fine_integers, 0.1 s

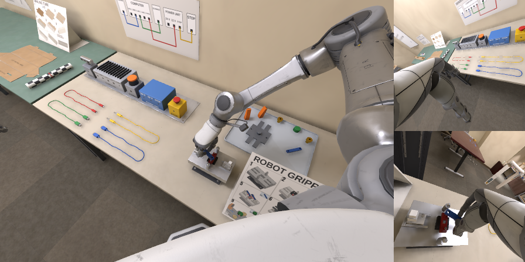R 432 -163 118, 3 -6 -100, -33 94 -7, 0, tips 18 40 122, 19 64 123, 7 48 68, -11 47 60. L 473 399 372, 0 0 -100, -100 0 0, 104, tips 9 10 133, 25 -112 135, 6 -113 135, -11 -113 131. Base. Camera 124 -21 730, 56 -18 -81, -30 -95 0
43222,-16284,11830,-5191,30806,-1063,0,1792,4007,12242,1884,6399,12332,721,4849,6786,-1059,4676,6033,47273,39893,37235,22212,-22197,-27,10370,877,994,13308,2488,-11244,13485,649,-11259,13530,-1133,-11323,13129,0,0,0

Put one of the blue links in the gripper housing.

43203,-16291,11797,-5205,30870,-1099,0,2091,6801,10739,2411,3882,10790,724,4851,6777,-1058,4683,6033,47280,39892,37231,22206,-22191,-16,10370,876,993,13308,2488,-11244,13485,649,-11259,13530,-1132,-11322,13129,2,0,0
